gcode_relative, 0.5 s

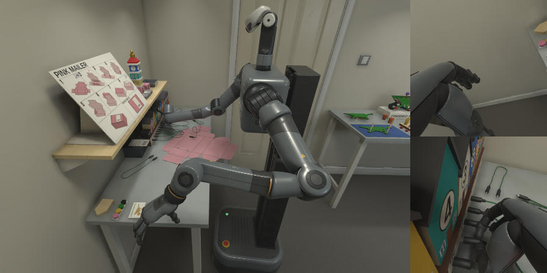R 679 -426 25, 42 2 -91, -10 -99 -7, 0, tips 17 34 107, 25 54 110, 6 45 63, -14 43 57. L 384 525 175, 0 0 -100, -88 -47 0, 96, tips 17 13 122, 29 -106 123, 6 -107 125, -18 -107 121. Base. Camera 186 903 743, 11 -85 -51, -99 -12 0

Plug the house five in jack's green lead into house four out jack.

T1 G91 G1 X8.9 Y6.9 Z1.6 A-0.1 B-2.2 C-0.3 S0.0
T1 M100 (thumb) 0.4 3.8 -2.1
T1 M100 (index) 0.0 -3.4 -2.5
T2 G91 G1 X-0.3 Y0.0 Z0.1
M100 (base) 0.0 0.0 -0.1
